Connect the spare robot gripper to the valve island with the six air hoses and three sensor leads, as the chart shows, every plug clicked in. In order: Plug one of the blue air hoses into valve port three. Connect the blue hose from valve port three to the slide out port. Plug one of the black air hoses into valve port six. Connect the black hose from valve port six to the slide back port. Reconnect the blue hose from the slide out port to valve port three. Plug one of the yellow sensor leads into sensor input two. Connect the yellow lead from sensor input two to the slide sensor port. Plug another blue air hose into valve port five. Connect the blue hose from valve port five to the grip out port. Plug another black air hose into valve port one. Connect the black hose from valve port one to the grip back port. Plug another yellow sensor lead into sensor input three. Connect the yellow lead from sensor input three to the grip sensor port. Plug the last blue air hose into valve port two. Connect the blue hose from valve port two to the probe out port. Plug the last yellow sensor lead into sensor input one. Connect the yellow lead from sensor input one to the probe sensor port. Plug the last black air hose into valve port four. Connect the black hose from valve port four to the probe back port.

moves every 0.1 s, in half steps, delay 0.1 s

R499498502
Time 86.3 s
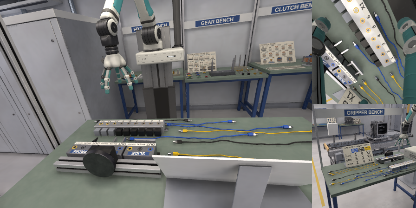C524 R451548421500600500599500489158t500410647i585472647m553573647r447573647l415472647e479413487

Ri502499499l498499499
Ri510497495l490497495
Ri519494490l481494490
Ri518494489l482494489
Ri517495487l483495487
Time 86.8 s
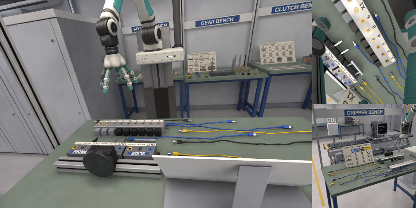C524 R451548421500600500599500489158t500410647i604466637m553573647r447573647l396466637e479413487

hold
Ri509497492l491497492
hold
Ri504499496l496499496
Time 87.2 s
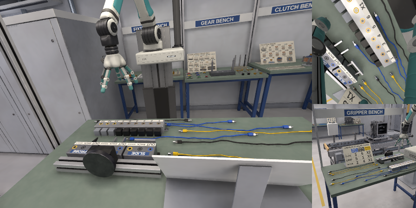C524 R451548421500600500599500489158t500410647i611464631m553573647r447573647l389464631e479413487

Ri502499498l498499498 B500505500
B500517500
B499529500
B499533500
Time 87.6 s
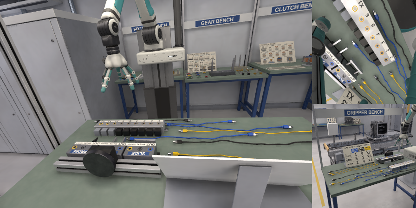C524 R456548420500600500599500489158t500410647i613463629m553573647r447573647l387463629e485413486

B499527500
B500513500
hold
hold
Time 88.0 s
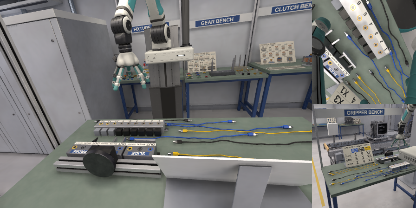C524 R465547419500600500599500489158t500410647i613463629m553573647r447573647l387463629e492413486

hold
R508498503
hold
hold
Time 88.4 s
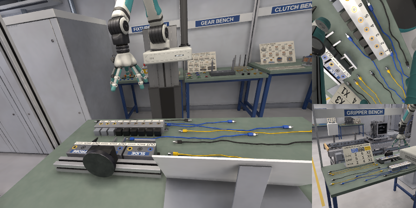C524 R464548420500600500599500489158t500410647i613463629m553573647r447573647l387463629e492413486

hold
hold
hold
hold
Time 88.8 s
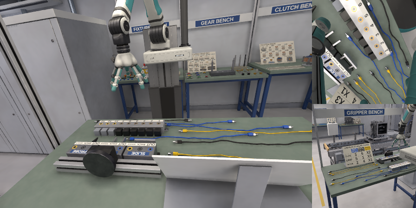C524 R464548419500600500599500489158t500410647i613463629m553573647r447573647l387463629e492413486

R500496503e502506507
Re504510511
Re506512512
Re506514512
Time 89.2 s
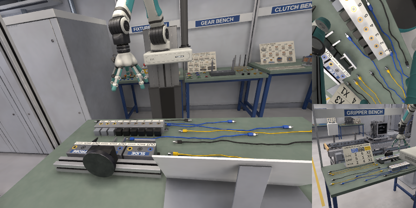C524 R464547420500600500599500489158t500410647i613463629m553573647r447573647l387463629e493414487

Re506518515
Re508520516
Re508522519
Re507526520
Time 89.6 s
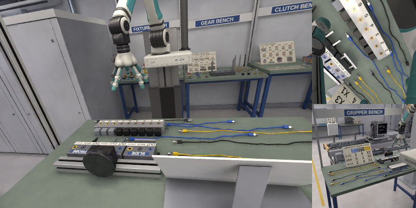C524 R464547419500600500599500489158t500410647i613463629m553573647r447573647l387463629e495419491

Re509528522
Re509530522
Re509532522
Re509534522
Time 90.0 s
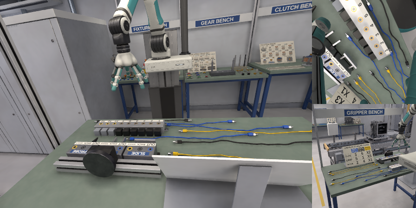C524 R464547420500600500599500489158t500410647i613463629m553573647r447573647l387463629e497425496

Re509534522
Re509534522
Re508536519
Re508536519
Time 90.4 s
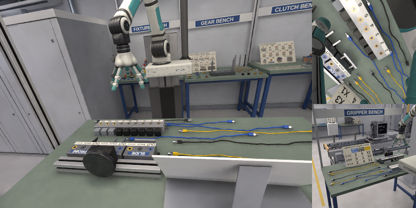C524 R464547420500600500599500489158t500410647i613463629m553573647r447573647l387463629e499433500

Re507536518
Re507536518
Re508538516
Re506538515
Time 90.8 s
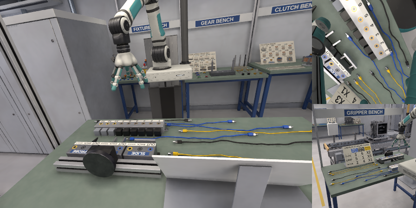C524 R464547420500600500599500489158t500410647i613463629m553573647r447573647l387463629e500441504

Re506538515
Re505538514
Re505538514
Re506538512
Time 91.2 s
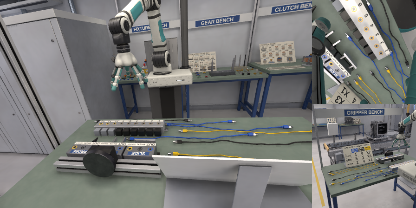C524 R464547420500600500599500489158t500410647i613463629m553573647r447573647l387463629e502449507

R499500502e504532508
Re502524507
Re502518504
hold
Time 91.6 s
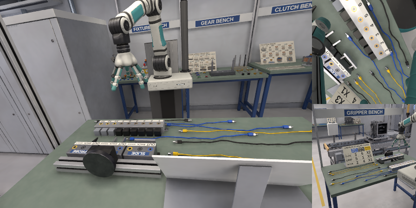C524 R464547420500600500599500489158t500410647i613463629m553573647r447573647l387463629e502454509

R499500502e500510503
Re500510503
hold
hold
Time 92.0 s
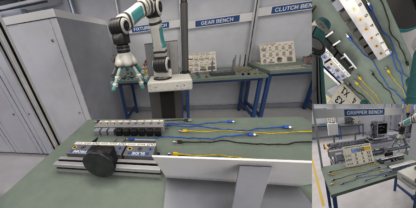C524 R464547419500600500599500489158t500410647i613463629m553573647r447573647l387463629e503456509

hold
hold
R506500505500508500500t500504500m498497500r502497500
R517500508500520500500t500504501i499500501m498497501r502497501l501500501
R533502510500534500500t500517504i497501503m491487504r509487504l503501503
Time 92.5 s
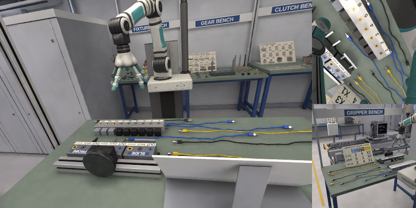C524 R465548420500600500599500485158t500413647i613463629m551571647r449571647l387463629e503456510

R544502511500548500500t500501500i500501500m499499500r501499500l500501500
R554502515500560500500t500501498i501500499m499499498r501499498l499500499
R560502517498568499500t500500497m499499497r501499497
R564502518498572499500t500507499i502499498m496495499r504495499l498499498
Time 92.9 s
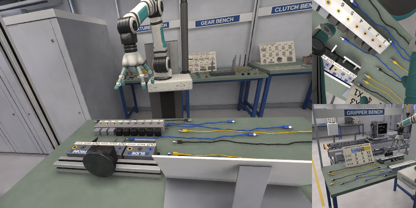C524 R475548422500600500586501449148t500418647i611464631m548566647r452566647l389464631e506455516

R565502517500572500500t500509500m495493500r505493500
R564502515501570498500t500510500m494492500r506492500
R561502516500570497500m494491500r506491500
R562504517500572497500t500505500m494491500r506491500
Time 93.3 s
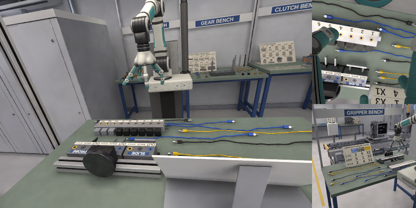C524 R489549425500600500548500412126t500430647i612464630m542557647r458557647l388464630e508455521

R562502517500570500500t500505500m497496500r503496500
R556502515500564500500t500506500m497496500r503496500
R548502513500556497500t500500501m497496500r503496500
R534502511500542497500t500512500i498501502m490486499r510486499l502501502
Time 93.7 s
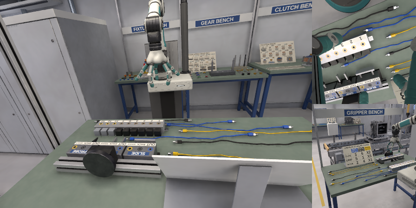C524 R502550428499600500500500400110t500436647i612463630m537551647r463551647l388463630e508455525

R522500507501526498500t500499500i501500499m500499500r500499500l499500499
R509500504501512498500t500501499m502503500r498503500l499500499
Rt500500499m503504500r497504500
Rt500501500m502503500r498503500l498499498
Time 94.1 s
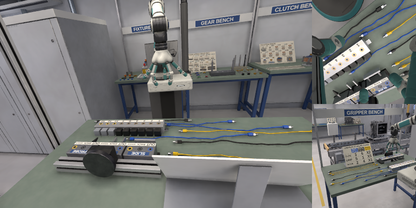C524 R507550430500600500483500402104t500438647i611464631m535547647r465547647l389464631e508455526

Ri502499498
Rt500499500
hold
R497498500i500500499
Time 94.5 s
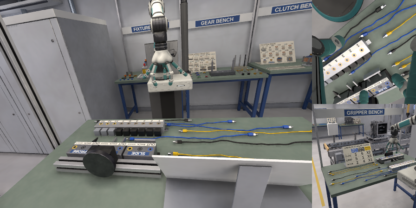C524 R507550430500600500483500401106t500439647i613463629m536549647r464549647l387463629e508455526

R496498502
Ri501500499
Ri502499498
hold
Ri503499497
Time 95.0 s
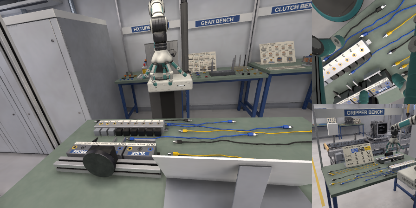C524 R507550430500600500483500401106t500439647i611464631m536549647r464549647l387463629e508455526

R506502499
R520506497t500507500i501500499m497496500r503496500l501500501
R543516490t500501500i502500498m499499500r501499500
R569526485t500503500m498497500r502497500
R591534479t500505500i503499497m497496500r503496500
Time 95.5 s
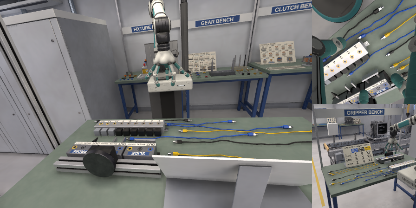C524 R516553427500600500483500401101t500442647i610465632m534547647r465547647l388463629e508455522

R605540477t500505500
R614542476498498499500t500505500m497496500r503496500
R617542475t500505500m497496500r503496500l500500499
R617542475t500505500m497496500r503496500
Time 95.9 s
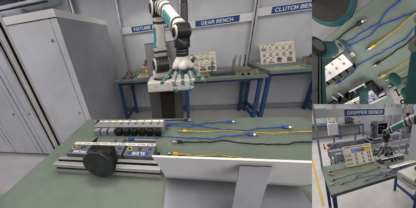C524 R537561423499600500484500401090t500448647i610464631m531543647r469543647l388463630e512456509

R614544476t500505500m497496500r503496500
R614542476t500505500m497496500r503496500
R615542474t500505499m497496500r503496500
R615542474500498497500t500505497m497496498r503496498
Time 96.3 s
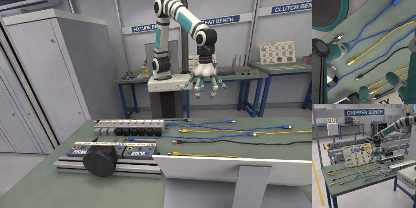C524 R562571417499600500484500401078t500454647i611464631m528538647r472538647l391464633e523461495

R617542475t500505496m497496497r503496497
R612542477t500505494m497496496r503496496
R605542477t500504495m497496494r503496494
R591540479t500504494m497496494r503496494
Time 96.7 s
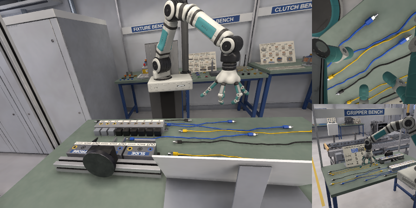C524 R589582411499600501484501401063t500462640i611464631m523532642r476532642l392464633e537470483

R578540484498498499500t500504495m497496494r503496494
R565538487t500503496m497496494r503496494
R557538488t500502498m497496495r503496495
R554538488t500505497m497496496r503496496
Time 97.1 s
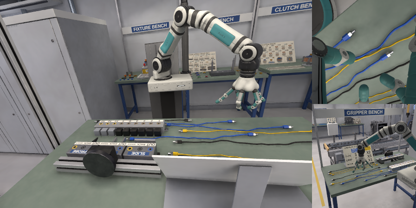C524 R603589407499600501485500401052t500466635i611464631m520527635r480527635l392464633e547479476

R551538489t500502498m497496498r503496498
R550538490t500504498
R550538490498498499500t500501500m497496500r503496500
R550536490t500502500m497496500
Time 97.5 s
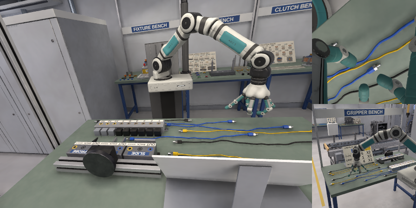C524 R615598404499600500485500401042t500470632i611464631m517523632r483523632l392464633e555489471

R546532492t500502500r502497500
R535526494
R522516497t500504500
R513506500t500504498i501500499m498497498r502498498l497499497
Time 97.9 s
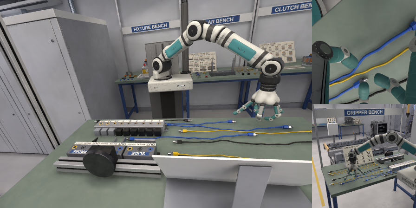C524 R624606402499600500486500401035t500473632i611464631m514519632r485520632l392464633e561497468

R504500501t500506497i498501502m496495497r504495497l500501500
Rt500501501i502499498m500501501r500500501l496499496
Ri504499496
Ri503499497r498503502
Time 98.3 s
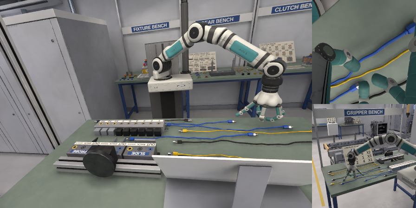C524 R625606402499600500486500401029t500477632i610464632m513518631r487518632l393465634e561498468

Ri503499497
hold
R499496502
hold
hold
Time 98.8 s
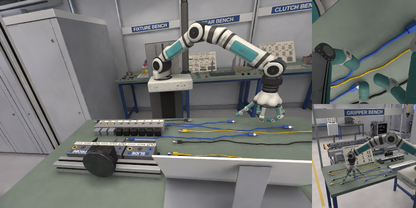C524 R625606402500600500486500401033t500476633i612464630m514520633r486520633l392465634e561498468

hold
R497530498500504500500t500504500i501499499m498497500r502497500
R496560495500508500500t500506500m497496500r503496500
R495566496500508500500t500503500m499498500r502498500
R498548499t500502498m498497498r502498498l496499496
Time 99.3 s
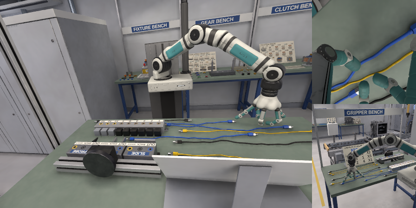C524 R625614401499600500483500402026t500480633i612463630m512517633r488517633l392465634e563503466

R499530502t500501500m499498500r501498500l495498496
R499514502t500502499m499498499r501498499
R499504502t500505498i497501502m498497498r502496498l499500499
Rt500500501i500500499m500500501r500499500l498499498
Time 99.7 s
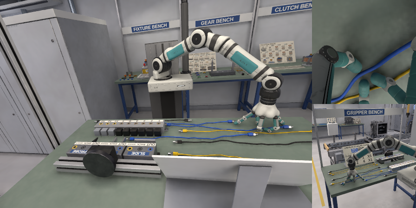C524 R625620401499600500482500402021t500482632i612463630m511515632r489515632l389464631e564506465

Ri501500499m501501501
R498498503t500500501m500500501r500500501
Rt500504501m498497501r503497501
hold
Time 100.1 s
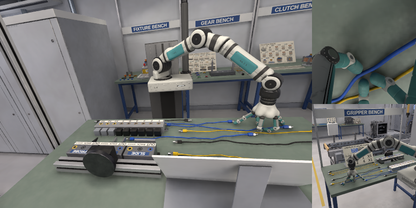C524 R625620401500600500482500402019t500483632i613463629m510514632r489514632l387463629e564506465

Rt500504500m497496500r503497500
Rt500505500m497496500r503496500
Rt500505500m497496500r503496500
Rt500504500m497496500r503496500
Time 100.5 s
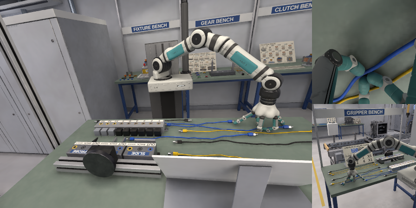C524 R625620401500600500482500402007t500490632i613463629m507509632r493510632l387463629e564506465

Rt500505500m497496500r503496500
Rt500505499m496495500r504495500
Rt500501499m499499499r505494501
Rt500504497m497497497r503497497
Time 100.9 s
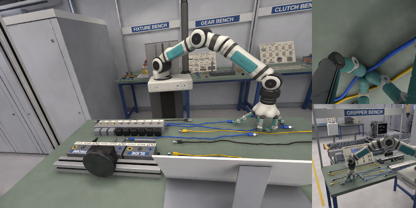C524 R625620401500600500482500402004t500491635i613463629m506508635r493508635l387463629e564506465

Rt500508494i496501504m495494494r505495494l503501502
Rt500512491i494502505m494492493r506493492l506502505
Ri494502505l506502505
Ri494502505m493492493l506502505
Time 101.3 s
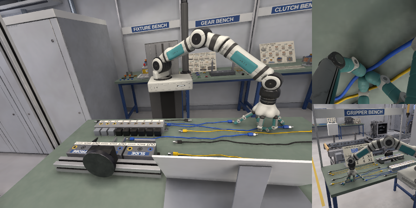C524 R625620401500600500482500402003t500492634i607465634m506508634r494507634l392465633e564506465

R506504502i494502505l506502505
R514502501i494502505l506502505
R532502501i494502505l506502504
R548502499i494502504l506502504
